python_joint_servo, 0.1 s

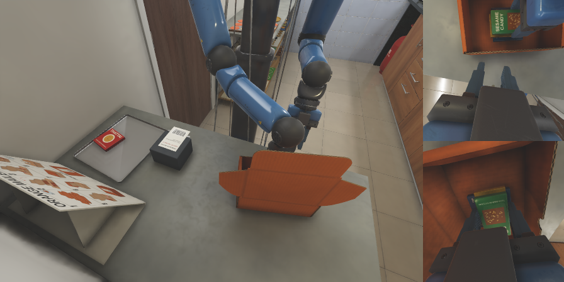R joints -45 27 60 0 -88 127, 441 151 55, 0 0 -100, -99 -15 0, 55. L joints -1 -35 133 2 -73 -4, 316 205 123, 42 -4 -90, -8 -100 0, 35. Torso joints 810. Base. Camera 816 76 610, -65 -21 -73, -29 96 -2
right.servo_j([-0.794, 0.477, 1.049, 0.000, -1.531, 2.213])
right.gripper.move(0.055)
left.servo_j([-0.013, -0.614, 2.327, 0.035, -1.274, -0.071])
left.gripper.move(0.035)
torso.move(0.810)
base.move(0.000, 0.000, 0.000)

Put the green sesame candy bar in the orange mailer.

right.servo_j([-0.794, 0.481, 1.017, 0.000, -1.498, 2.212])
right.gripper.move(0.052)
left.servo_j([-0.012, -0.615, 2.327, 0.035, -1.273, -0.072])
